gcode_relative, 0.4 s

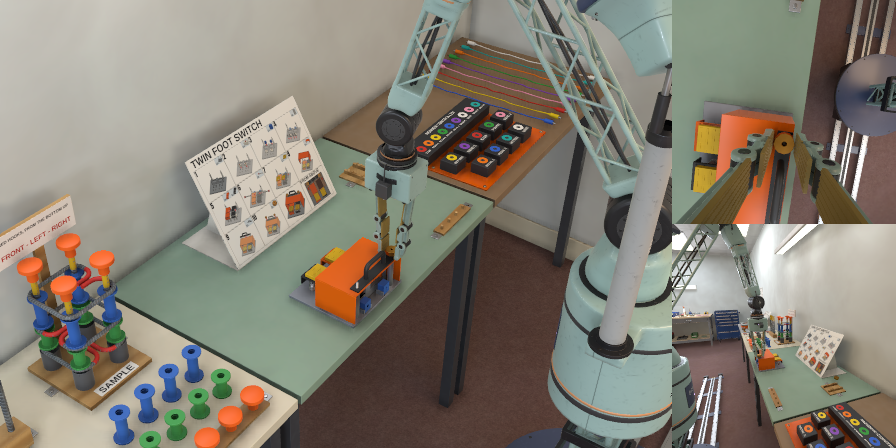R 539 139 130, 0 0 -100, -100 0 0, 32. Base. Camera -326 1623 1443, 46 -66 -59, -82 -57 1

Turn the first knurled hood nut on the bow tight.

G91 G1 X3.2 Y-14.9 Z-0.2 A0.0 B0.0 C0.0 S43.5
